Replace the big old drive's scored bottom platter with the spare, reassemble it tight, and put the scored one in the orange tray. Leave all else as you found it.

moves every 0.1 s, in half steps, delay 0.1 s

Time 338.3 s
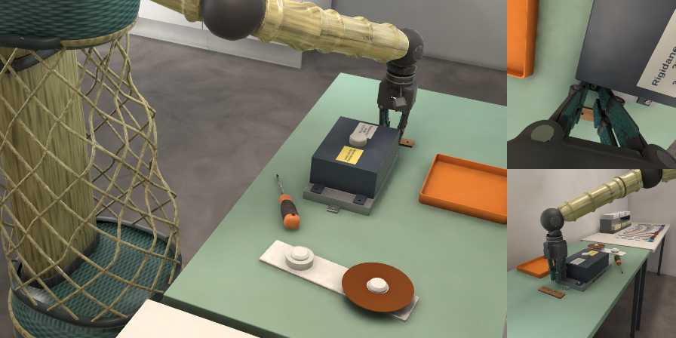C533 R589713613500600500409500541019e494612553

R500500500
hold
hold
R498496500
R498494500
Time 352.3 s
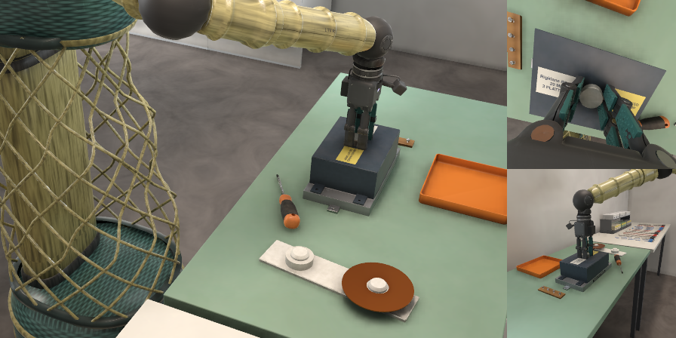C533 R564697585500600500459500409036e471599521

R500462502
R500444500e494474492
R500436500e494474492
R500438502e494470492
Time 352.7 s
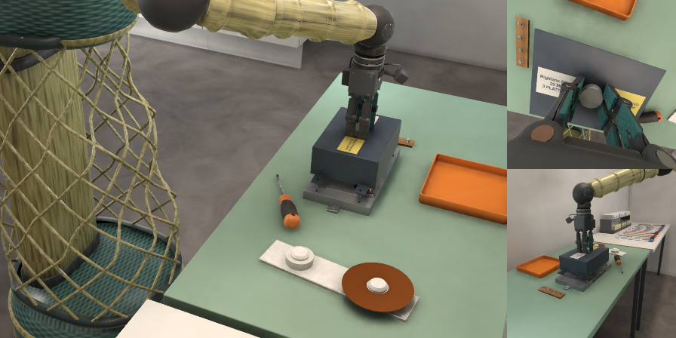C533 R564688585500600500459500409036e470595520

R499442504500502500500e498468493
R505440512500508500500e502472500
R512440528500520500500
R520458561500540500500
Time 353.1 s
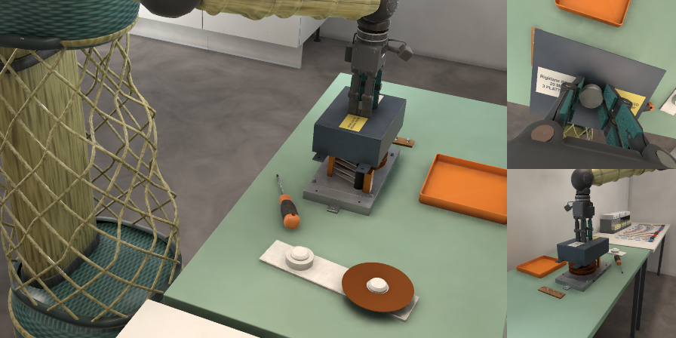C533 R565676587500600500455500411036e470589519

R533472591500556500500e552486555
R539490607500562500500e565504570
R540504611498562500500e567510579
R540512609500558500500
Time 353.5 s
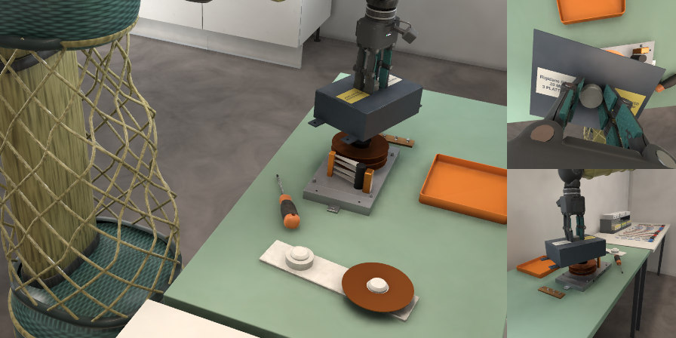C533 R572671607500600500422500438036e480587530

R536526610500556500500e561520586
R540526609500554498500e556522588
R538534609500552498500e554528594
R539538607500552498500e550530597
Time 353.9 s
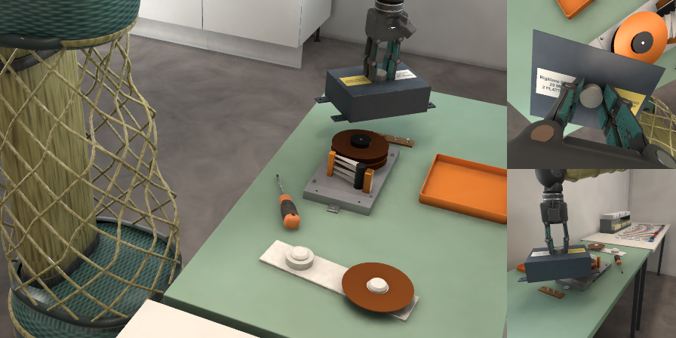C533 R581677630499600500403499476036e494590549

R537542606500552498500e545536600
R537546604500554498500e541540605
R536550600500554500500e535540608
R532554585500548498500e525540595
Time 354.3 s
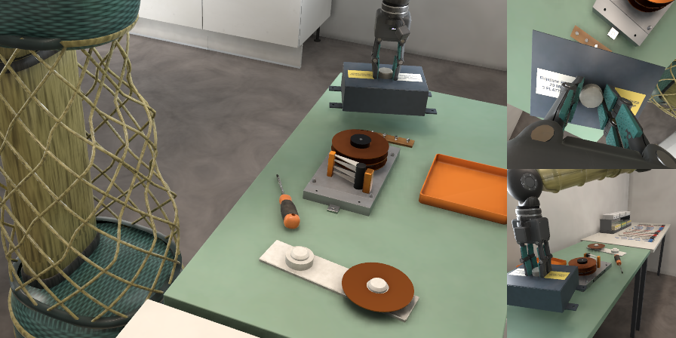C533 R590687653499600500402499517036e504598571

R524554566500540498500e514542576
R512546534500524498500
R501538511
R500520498
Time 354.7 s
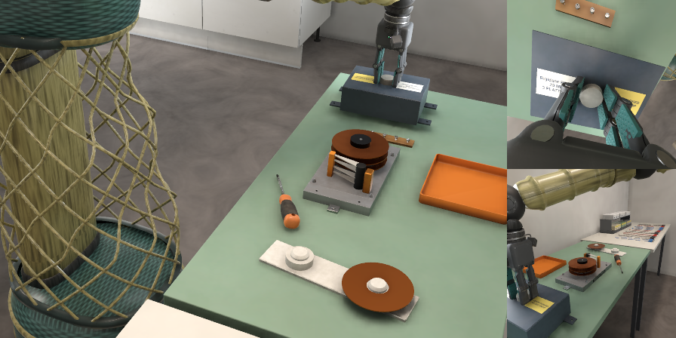C533 R594698665500600500409500541036e508606588

R499504498500500500500
hold
hold
R500498498
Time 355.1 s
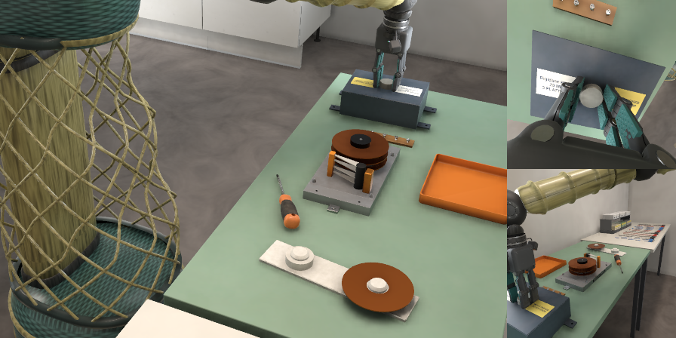C533 R594700665500600500409500541036e508608589

hold
R500500500
R500502502
R498504500
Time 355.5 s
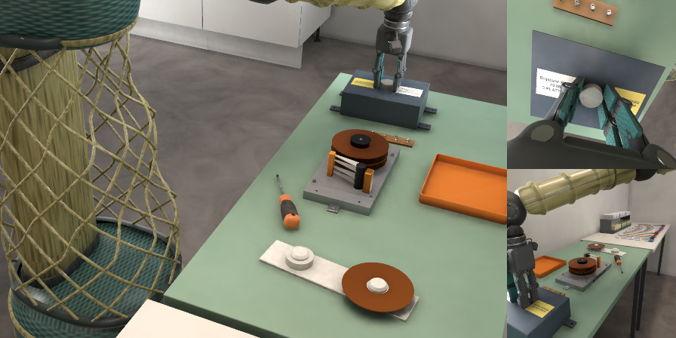C533 R595701665500600500409500541036e508608589

R498506500
R500506500
R500506500
R500508500
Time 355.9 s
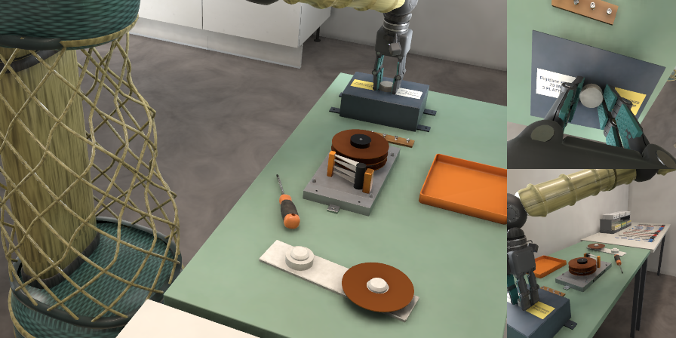C533 R595702665500600500409500541036e508609590

R500498500
hold
hold
hold
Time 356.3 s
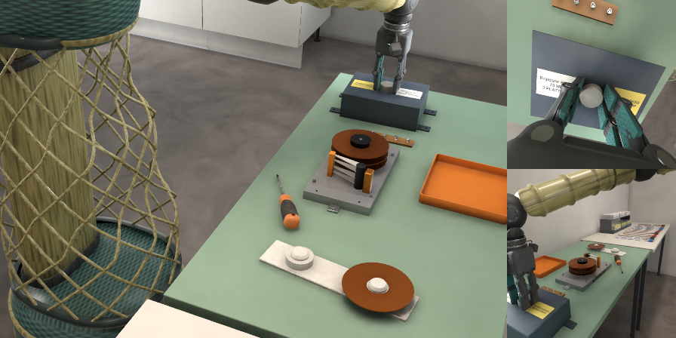C533 R595702665500600500409500541036e508608590

hold
hold
R500500502500500500524
hold
hold
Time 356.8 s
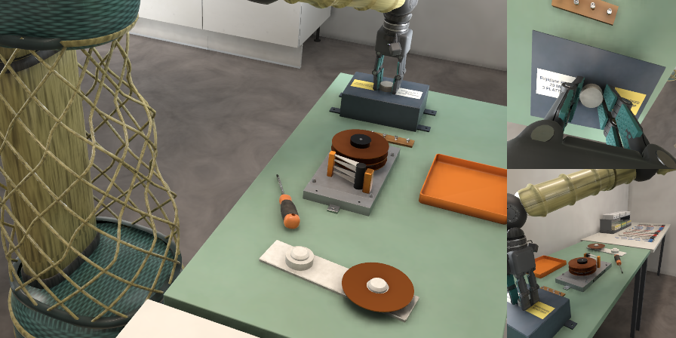C533 R595702665500600500409500541041e508608590

hold
hold
hold
R498490500
R499468498500502500500
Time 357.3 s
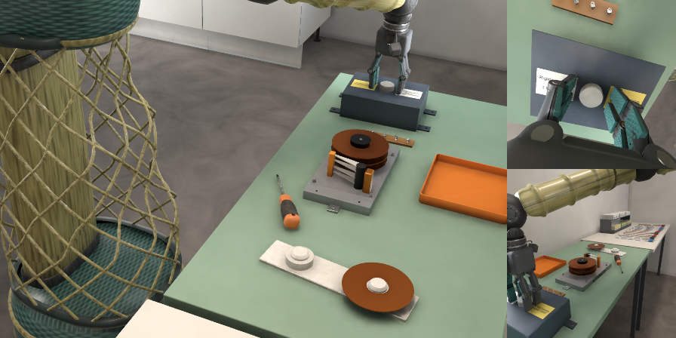C533 R595702665500600500409500541060e508608590

R495452486500518500500
R486450466500552500500e492468450
R479458445502578500503e488472433
R476470434502590500500e482476425
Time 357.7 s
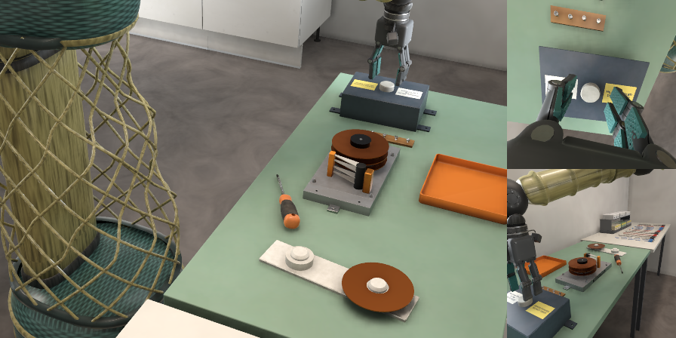C533 R593693662500600500418500557060e507602584

R475480428501596502500e479480427
R471488427501600502500e476484426
R470494424501600502500e472486425
R471500420499600504500e470488431
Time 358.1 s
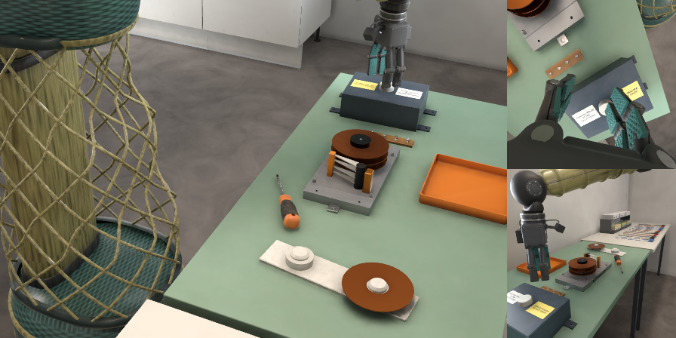C533 R587689647500600501476499597063e503597567

R469504418499602504500e471488435
R467508417499602504500e467490434
R468510414500602502503e462492430
R467514411500602502500e463496435
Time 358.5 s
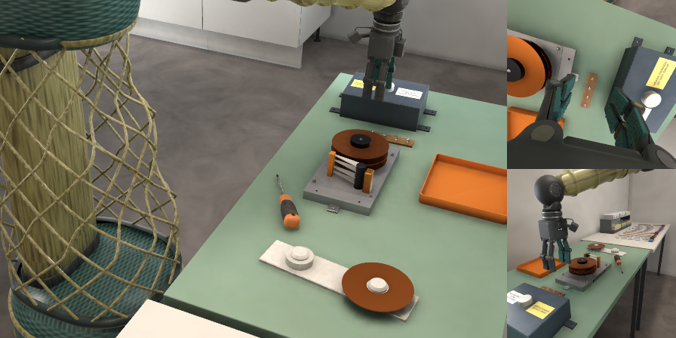C533 R580689629499600501550500587063e496594552

R467516409500602502500e460496436
R467516409498602501500e455496435
R468516414498602501500e457500442
R470514416500598500500e457500444
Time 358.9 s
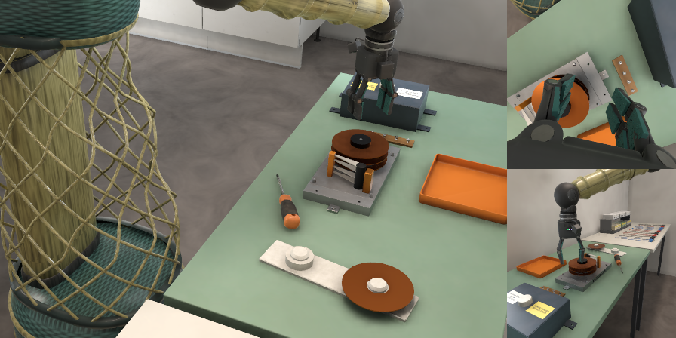C533 R573693609499600500596500527066e486593537

R475510428500584500500e462500453
R482508448500560500500e470498465
R491502471500538500500e482494481
R497502489e492496492
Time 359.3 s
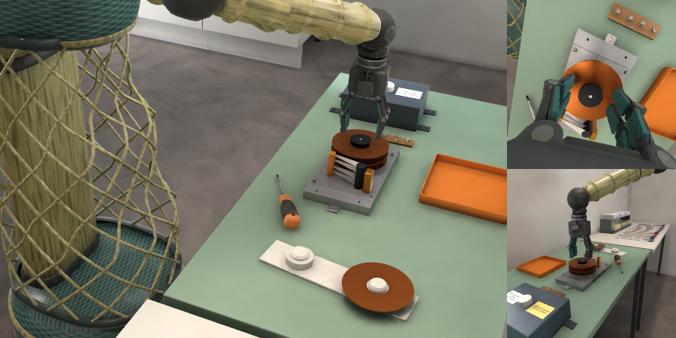C533 R567695594500600501594500466066e478593527

Re500500500
R500500502498500500500
hold
hold
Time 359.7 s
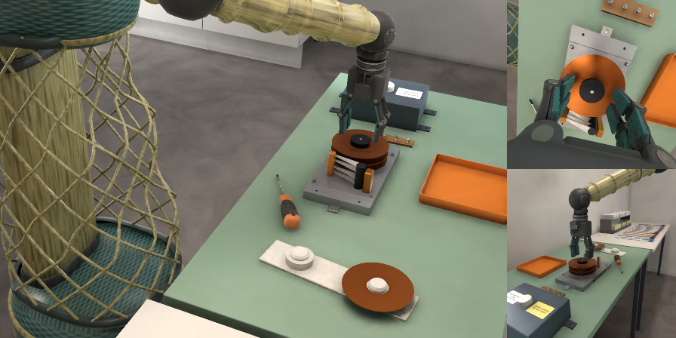C533 R567695592500600500591500459066e477593526

R500510500500500500496
R500522500
R500526500
R500522500e501518502
